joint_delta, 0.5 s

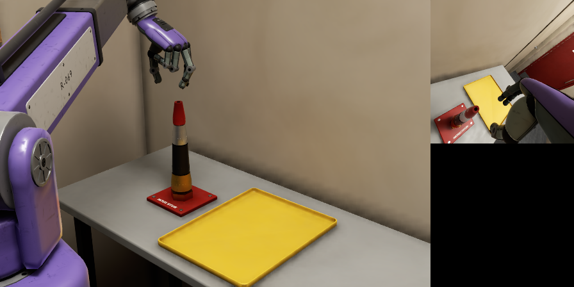R joints -44 100 179 -34 -108 95, 573 369 1109, -6 2 -100, 49 -87 -5, 45, tips 14 18 122, 24 77 123, 7 77 123, -8 29 72, -18 31 65. Torso joints 700. Base. Camera -109 -681 1483, 56 73 -39, 79 -61 -1

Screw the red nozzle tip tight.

R485515465471491505539t501479500i500521498m499521500r500502505l500502506 B500500500
